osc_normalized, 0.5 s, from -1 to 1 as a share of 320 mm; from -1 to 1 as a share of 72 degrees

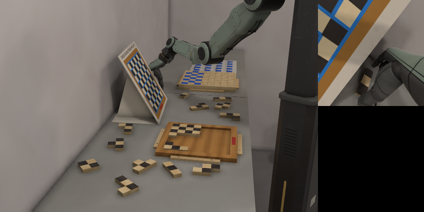R 770 -185 40, 0 0 -100, 85 53 0, 67, tips 19 -2 149, 19 115 150, 8 53 90, -13 49 80. Base. Camera -549 1293 660, 61 -72 -34, -76 -65 0

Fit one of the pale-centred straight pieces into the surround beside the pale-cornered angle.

[0.001, 0.001, -0.053, 0.000, 0.000, 0.000, -0.13, 0.000, 0.006, -0.003, 0.002, -0.008, -0.002, -0.003, 0.000, 0.000, 0.000, -0.003, 0.000, 0.000, 0.000, 0.000]
